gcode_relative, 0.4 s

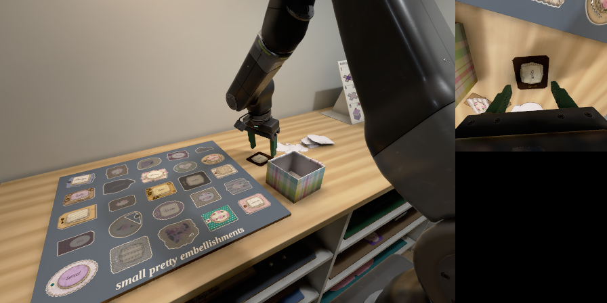R 611 -146 39, 7 -22 -97, 95 31 0, 74. Base. Camera 85 276 403, 77 -41 -49, -48 -88 -1

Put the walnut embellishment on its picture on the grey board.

G91 G1 X0.2 Y3.1 Z-3.4 A11.2 B3.4 C0.0 S68.4
